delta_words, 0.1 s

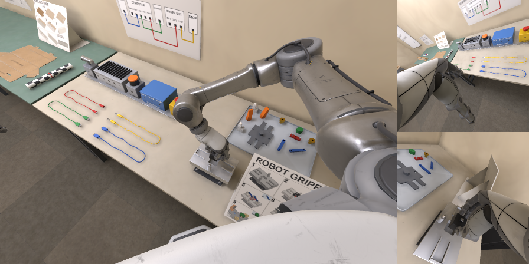R 67 587 323, 1 100 -1, 86 -1 -50, 30, tips 15 28 134, 25 74 136, 7 74 135, -11 47 60. L -505 355 205, 0 100 0, 30 0 -95, 104, tips 9 10 133, 25 -112 135, 6 -113 135, -11 -113 131. Base. Camera 727, 0 81 59, 100 0 0

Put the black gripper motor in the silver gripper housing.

R down 23 near 1 tipaway 0 close 15t502529491i498485496m499485494r500499500 L right 0 tipaway 0 B500500500
